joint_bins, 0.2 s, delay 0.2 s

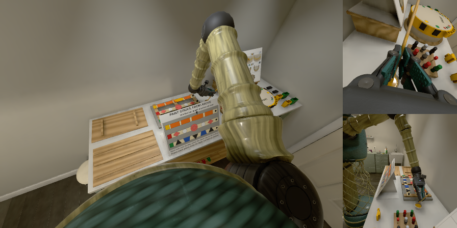R joints 112 23 -10 88 -96 -54 -26, 696 -729 118, -8 -86 -50, -100 9 1, 7. Torso joints 824. Base. Head -27 50. Camera 118 -37 819, 58 -29 -76, -45 -89 0

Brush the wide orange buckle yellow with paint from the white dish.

125 128 129 126 128 128 129 0 127 128 128 128 128 128
